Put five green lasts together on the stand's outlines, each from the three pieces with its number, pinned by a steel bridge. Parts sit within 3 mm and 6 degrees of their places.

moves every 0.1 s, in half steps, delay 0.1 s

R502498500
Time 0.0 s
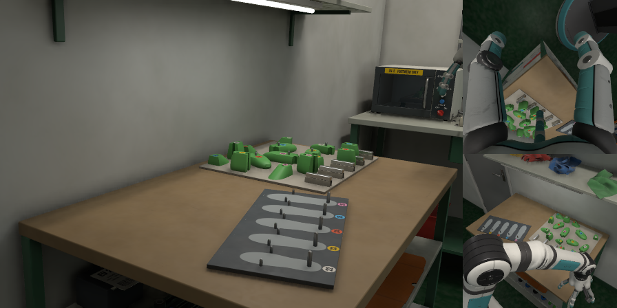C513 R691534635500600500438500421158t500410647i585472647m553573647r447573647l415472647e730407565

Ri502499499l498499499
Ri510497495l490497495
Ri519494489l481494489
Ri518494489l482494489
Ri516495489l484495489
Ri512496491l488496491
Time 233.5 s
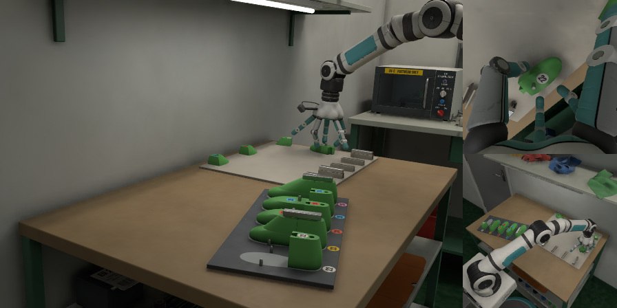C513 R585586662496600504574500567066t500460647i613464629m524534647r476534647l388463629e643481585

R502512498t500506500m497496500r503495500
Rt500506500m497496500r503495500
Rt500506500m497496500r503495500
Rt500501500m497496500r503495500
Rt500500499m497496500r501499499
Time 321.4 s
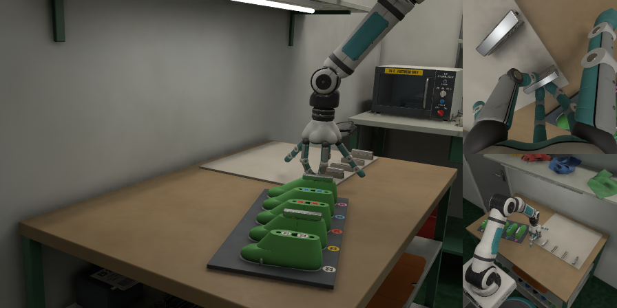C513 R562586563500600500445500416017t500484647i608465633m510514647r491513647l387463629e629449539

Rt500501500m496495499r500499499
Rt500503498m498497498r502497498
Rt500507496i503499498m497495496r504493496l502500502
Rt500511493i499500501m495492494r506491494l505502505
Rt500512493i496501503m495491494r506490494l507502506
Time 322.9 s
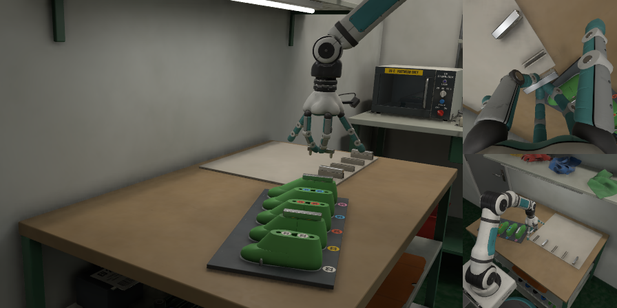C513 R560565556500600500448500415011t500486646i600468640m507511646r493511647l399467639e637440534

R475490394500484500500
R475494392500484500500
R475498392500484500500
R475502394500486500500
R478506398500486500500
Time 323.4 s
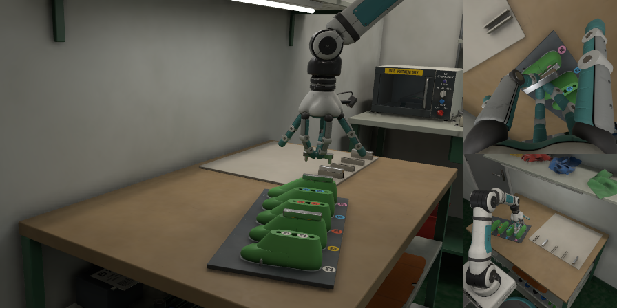C513 R553563526501600501461502408011t500486646i600468640m507511647r493511647l400468640e635439521

R479510406500486500500
R483516421500488500500
R489522441498492500500
R494522466
R498518486m497491495r503490494
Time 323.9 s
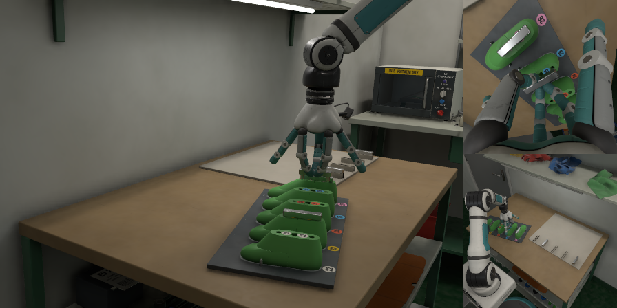C513 R548569505501600502471502404011t500486646i600468640m507511647r493511647l400468640e629444511

R502508496500498502500
hold
hold
R504498502
hold
hold
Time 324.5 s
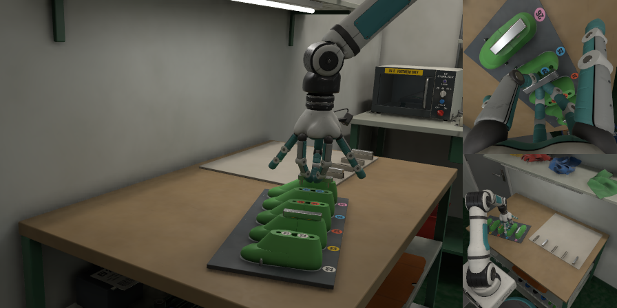C513 R547571504500600502472502404011t500485646i600468640m507510646r493510647l400468640e628445510

Rm498491496r502490495
hold
hold
R502500502
R502502502502502502500
R504506502
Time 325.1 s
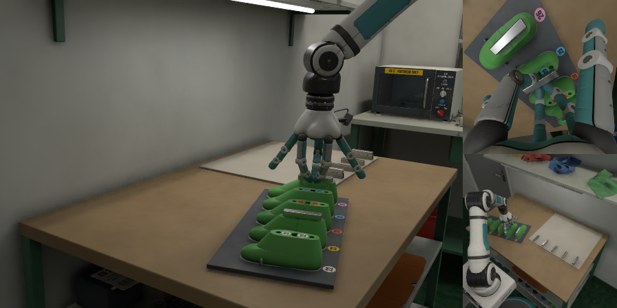C513 R547571504500600502472502404011t500485647i600468640m507510647r492510647l400468640e628446510

R504508500500500500500
R502508500
R502506500
R504504502
R504502502
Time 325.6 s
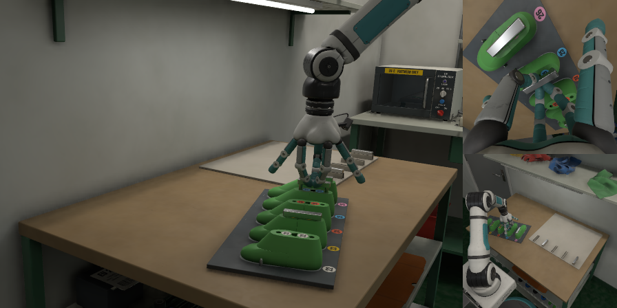C513 R547574504500600503471503404011t500485647i600468640m507510647r492510647l400468640e627447510

hold
hold
hold
R502504500
R502508500
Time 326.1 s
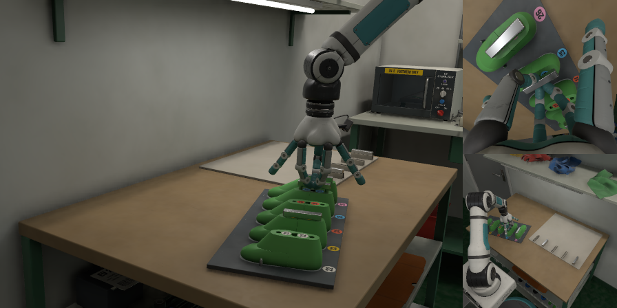C513 R547574504500600503471502404011t500485647i600468640m507510647r492510647l400468640e627447510

R502506500502500500500
R502502502t499512493m499491495r502490495
R504498502500500500500
hold
hold
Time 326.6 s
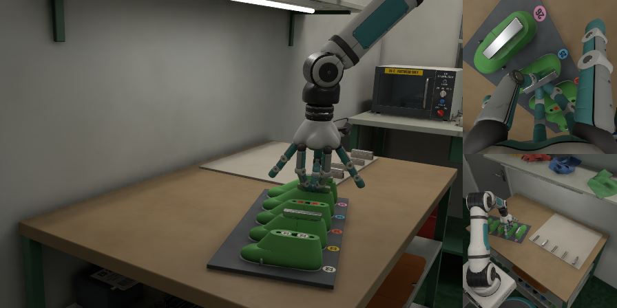C513 R547576504500600503471503404011t500485647i600468640m508510646r492510647l400468640e626448510

Rt500509495m499494497r501493497
R502496500t500503498m500498499r500497499
R502494500t500499500m501500500r500501500
hold
Rm501501500r499501500
Rt500500499
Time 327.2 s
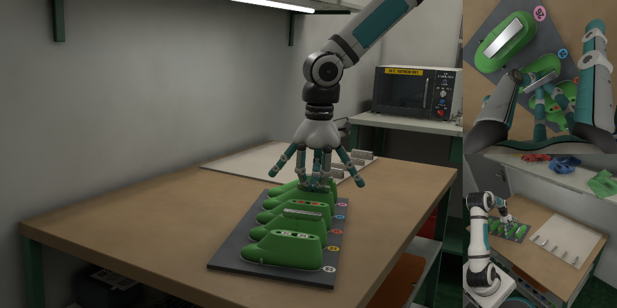C513 R547576504500600503471503404014t500483647i600468640m508511647r492511647l400468640e626448510

Rt500497500m502503500r498502500
Rt500494500i504499497m504505500r496505500l496498497
Ri507498495l492497493
Rt500498500r497504500l492497493
Rt500501500i506498495l493498494
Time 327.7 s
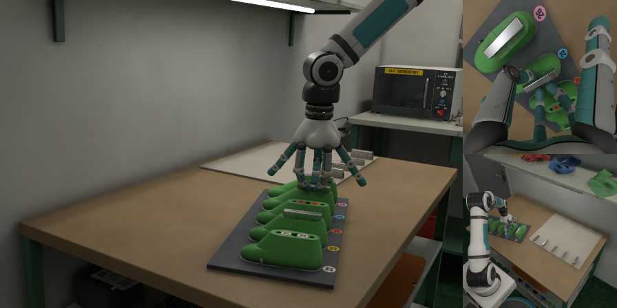C513 R547576504500600503471503404025t500478647i605466637m512516646r489516647l397467638e626448510

R504484502t500498500m502503500r497503500l494498495
R505468505t500494500m504506500r496506500l495498496
R514462533500502500500t500493500i504499497m505507500r495506500
R526462565500506500500r497505500l496499497
R535472595498510500500i504499496m502503500l496499496
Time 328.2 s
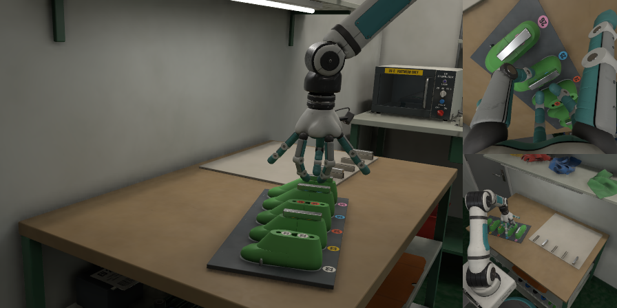C513 R549569509500600503470503405039t500472647i608465633m516522646r484522647l392465633e629445511

R543486610498512500500i504498496
R544496614498512500500l496499496
R542500614500512500500i502499498l498499498
R544502616500512500500
R544502616500512500500
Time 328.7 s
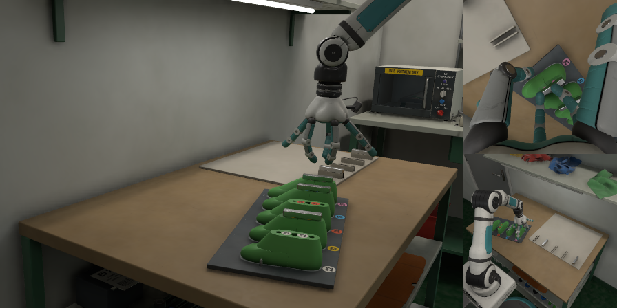C513 R560567539500600501459501409042t500471647i613463629m518524646r483524647l392465633e636438524

R544504616500514500500l496499496
R544506614500514500500
R543512612500512500500
R541520606500512500500
R532532587500510500500
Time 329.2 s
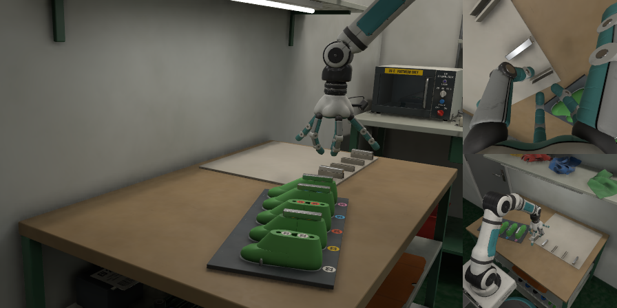C513 R571570571500600500448500414042t500471647i613463629m518524646r483524647l392465633e640438539

R526542563502506500500
R514538537502504500500
R508528513
R504516502
hold
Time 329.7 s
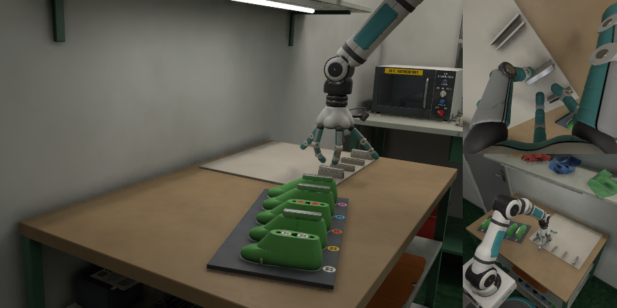C513 R575580583500600500444500417042t500471647i613463629m518524646r483524647l392465633e638444548

hold
hold
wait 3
R502504502t500504500m498498500r502497500
R502510504500498500500t500506500m497496500r503496500
R502518502t500506500r503496500
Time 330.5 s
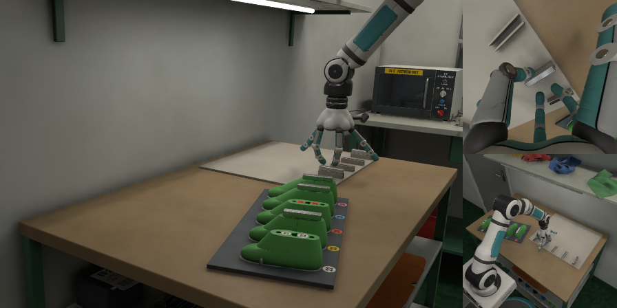C513 R575581583500600500445500417039t500473647i613463629m517523647r484523647l392465633e637445548

R502522500t500506500m497496500r503495500
R502518500t500506500m497496500r503495500
R502512502t500506500m497496500r503495500
R502506502t500506500m497496500r504495500
Rt500506500m497496500r504495500
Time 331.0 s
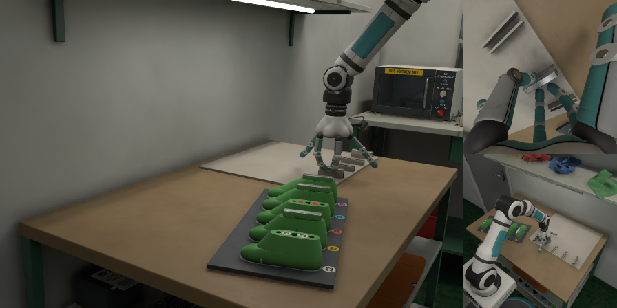C513 R575586583501600500445500416023t500483647i613463629m513517647r488516647l392465633e635448549

R502498500t500506500m497496500r504495500
Rt500501499m497496500r504495499
Rm497495500r500499499
Rt500505498m499498499r502496498
Rt500510496i497501503m498497497r503494497l497499497
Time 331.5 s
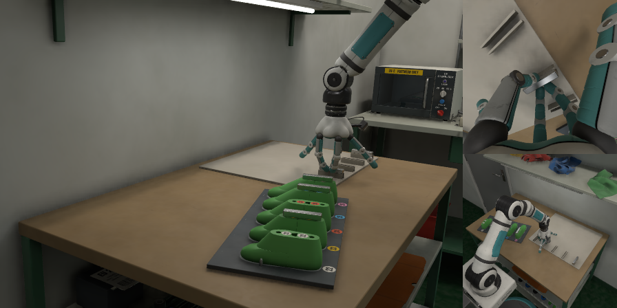C513 R575586583500600500445500416014t500485647i613463629m509512647r491513647l392465633e635448549

Rt500514493i494502505m496494495r506491495l501500500
Rt500514493i494502505m495492495r506489494l504501503
Rt500513493i494502505m496492495l505501504
R502494500i494502505l503501502
R502482500i494502505l501501501
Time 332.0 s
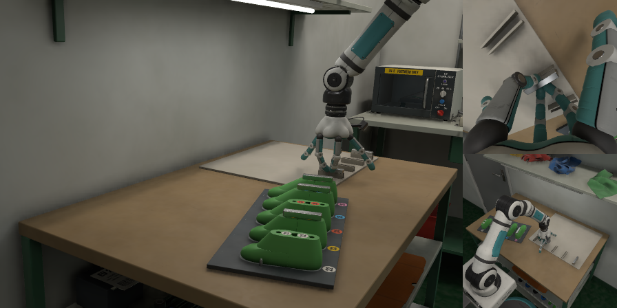C513 R575586583500600500445500416012t500488647i606465635m508513646r493513647l398467639e635448549

R502464498i494502504m497492496r504489494l501501501
R498440486500498500500i494502504l503501502
R492420469500496500500i494502504r504488494l502500501
R481424438500494500500i494502504m498492496
R471442411500492500500l501500501
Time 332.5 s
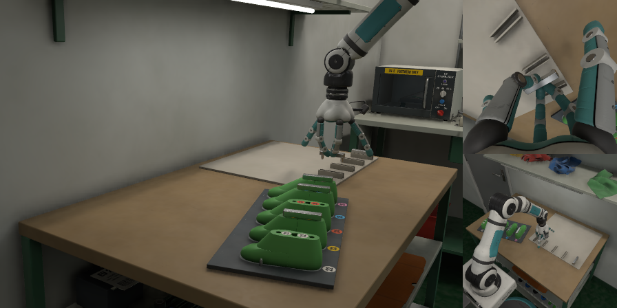C513 R573572578500600501447501415012t500488647i597468641m508513646r492512647l401468641e639441545

R465466393500490500500i498501501l503501502
R463482388500490500500
R463490388498490500500l501500500
R463492388498490500500i499501501
R464496385500490500500i498501501m498491496r503488493l501500500
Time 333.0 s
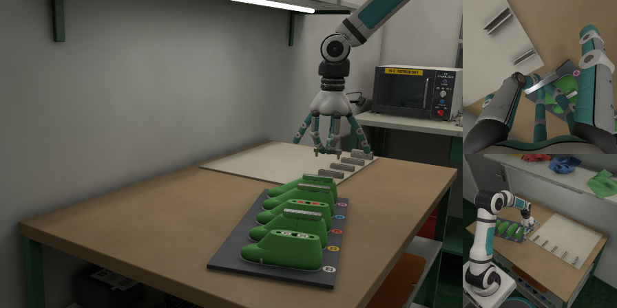C513 R563565548500600501455501411012t500488647i594470643m508513646r492512647l404469642e639437530

R464496385500490500500l503501502
R462496386498490500500i499500500l504502502
R463496388498490500500
R465494387498488500500i499500500m499492496r503488494
R465496387498488502500i498500501l503501501
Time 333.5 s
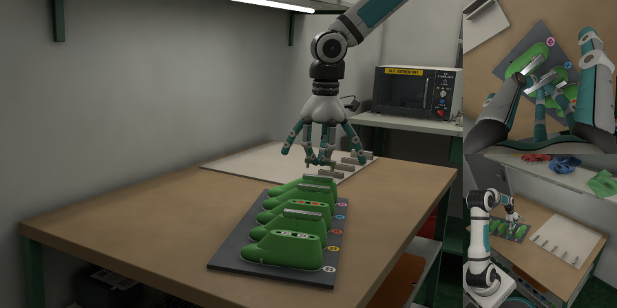C513 R552564516501600501464502407012t500487647i592470644m508512646r492512647l408470644e634440517

R465500387500490502500
R465504393500492500500
R471510409498494500500
R478518430498496500500
R489522457
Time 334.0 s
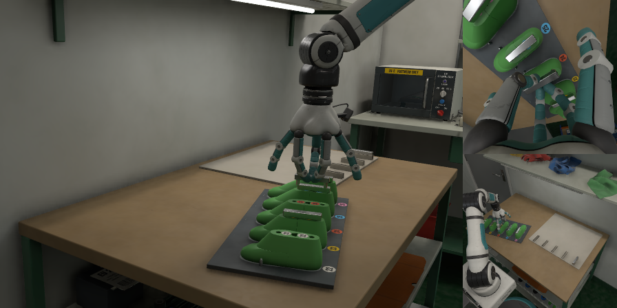C513 R543567487501600502472502404012t500487647i590470645m508512646r492512647l410471645e627447504

R496520480498498502500
R499510494
hold
Rm500491496r502487494
hold
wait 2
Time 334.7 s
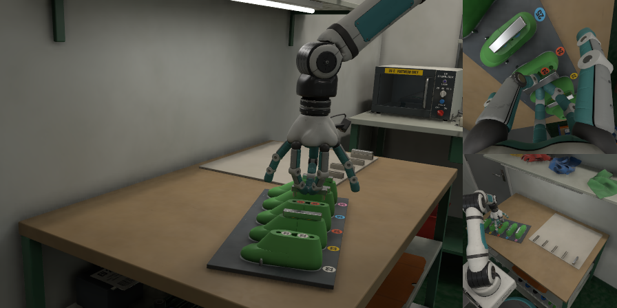C513 R541571482500600501473501404012t500487648i590470645m508512646r492512647l410471645e625451501

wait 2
R504502502502500500500
R504504502
R502506502
R502508502
R502508502t500514492m501492497r501488494
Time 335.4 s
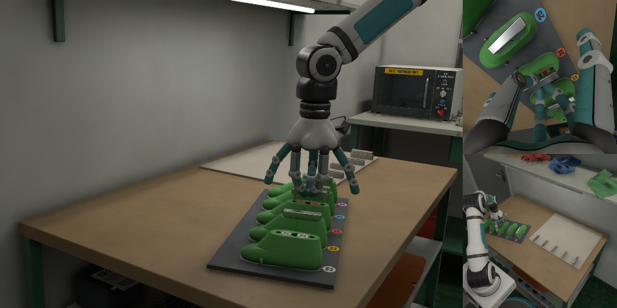C513 R541572483500600502473502404012t500487648i590470645m508512646r492512647l410471645e624452500

R504506500
R504504500
hold
R502498502
hold
hold
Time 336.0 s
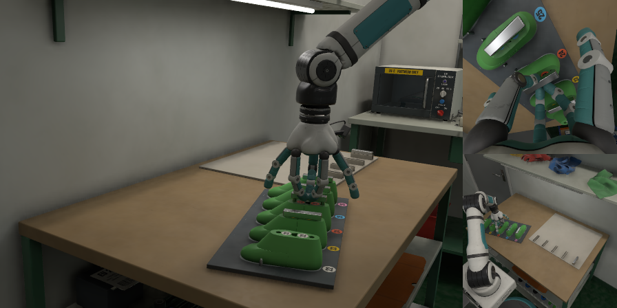C513 R541574483500600502473502404012t500487647i590470645m509512646r492512647l410471645e623453500

hold
R502504500502502498500
R502510500
R502508500
hold
hold
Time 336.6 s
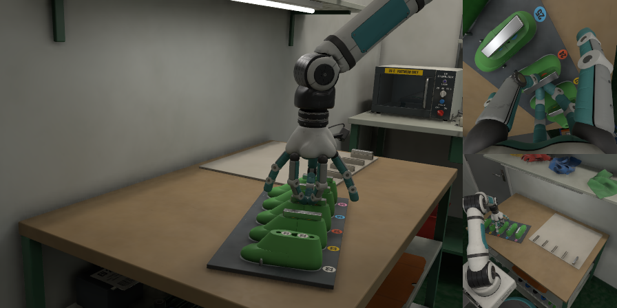C513 R541576483502600503472503404012t500487647i590470645m509512646r492512647l410471645e622455500

Rt500507496m501496499r500494498
R502496502t500499500m500499500r501500500
Rm500501500r500501500
Rm501501500r499501500
R504496500t500500499
Rm501501500r498501500
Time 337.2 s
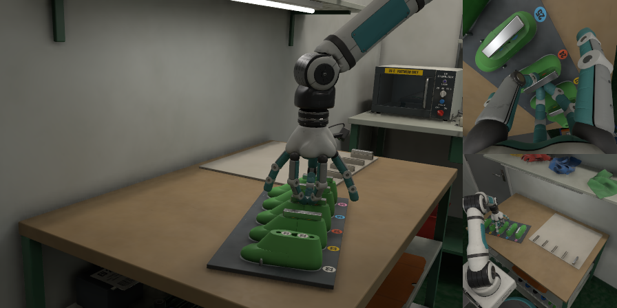C513 R541576483502600503472503404015t500485648i590470645m509513646r492513647l410471645e622455500

Rt500495499i501500499m503504499r496503499l498499499
Rt500491499i512496493m505506500r496505499l489496494
Rt500493499i513496492m504505500r497504499l487496492
Rt500497500i513496492m502502501r498502501l487496492
R502490502t500499500i512496491m502502501r498502501l488496491
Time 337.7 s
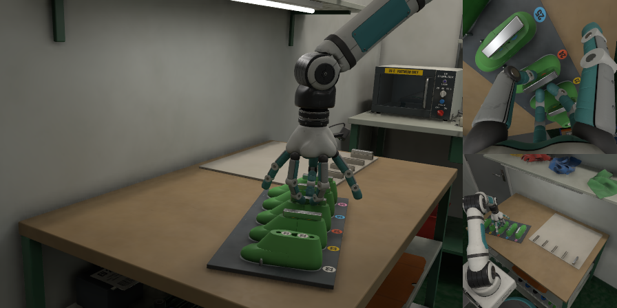C513 R541576483502600503472503404028t500478647i599468640m513518646r488517646l402468640e622454500

R502474502t500496500i510497492m503504500r497504500l491497493
R512462519t500493500i507498494m504506500r496506500l493498494
R526460549m503504500
R540466580500502500500t500497500l497499498
R548478599500504500500i501500499r499501500
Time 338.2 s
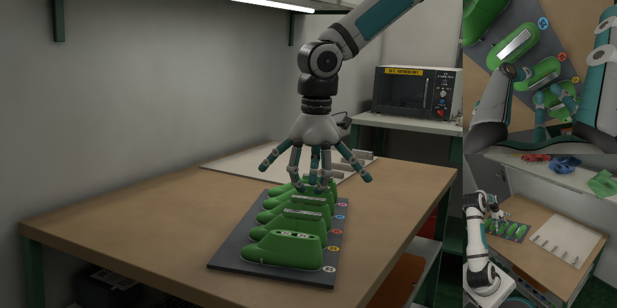C513 R544569488501600503472503404041t500471647i612464630m517524646r484523647l389464631e626449503

R551490607500506500500
R553498609500506500500
R553500609500506500500
R553500609502506500500
R553500609502506500500
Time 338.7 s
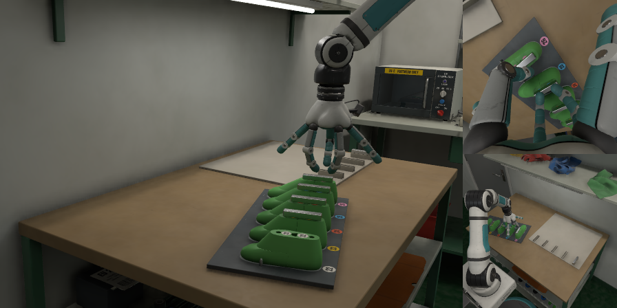C513 R557567517501600502467502406043t500471647i612464629m517524647r483524647l387464629e635439516

R553500607500506500500
R553500609500506500500
R553500609500506500500
R553498609502508500500
R553498609502508500500
